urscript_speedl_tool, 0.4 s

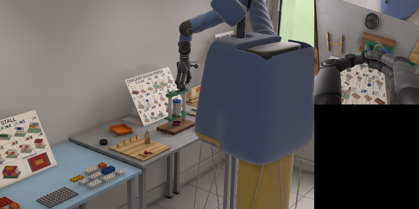R 164 842 2814, 1 100 0, -49 0 -87, 5, tips 0 -15 158, 15 9 158, -15 16 162. Base. Camera 1815, 0 32 95, 100 0 0

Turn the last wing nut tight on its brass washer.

speedl(in_tool([-0.002, 0.001, 0.000, -0.01, -0.01, 0.01]), a=5)
rq_move(234)
set_thumb([0.000, -0.034, 0.013])
set_index([0.000, 0.020, 0.003])
set_middle([0.000, 0.046, 0.019])
set_base([0.000, 0.000, 0.000])
